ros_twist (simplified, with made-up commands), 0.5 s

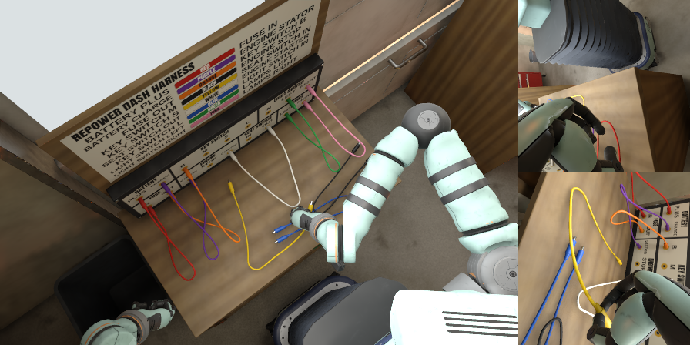R 407 -73 82, 24 -54 -80, 75 62 -20, 0, tips 15 29 90, 15 47 92, 6 38 53. L 445 344 144, 60 3 -80, 52 74 42, 10, tips 14 -23 90, 14 -56 91, 5 -36 63. Base. Camera 302 155 1075, 25 -18 -95, -59 -81 0

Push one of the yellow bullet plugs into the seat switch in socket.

right_twist: {linear: {x: 0.014, y: -0.084, z: 0.003}, angular: {x: -0.25, y: 0.21, z: 0.68}}
right_gripper: {position: 0.000}
right_thumb: {thumb_x: -0.001, thumb_y: -0.013, thumb_z: 0.010}
right_index: {index_x: -0.003, index_y: 0.012, index_z: 0.011}
right_middle: {middle_x: 0.000, middle_y: 0.000, middle_z: 0.000}
left_twist: {linear: {x: 0.000, y: -0.001, z: 0.000}, angular: {x: 0.00, y: 0.00, z: 0.00}}
left_gripper: {position: 0.010}
left_thumb: {thumb_x: 0.000, thumb_y: 0.000, thumb_z: 0.000}
left_index: {index_x: 0.000, index_y: 0.000, index_z: 0.000}
left_middle: {middle_x: 0.000, middle_y: 0.000, middle_z: 0.000}
cmd_vel: {linear: {x: 0.000, y: 0.000}, angular: {z: 0.000}}
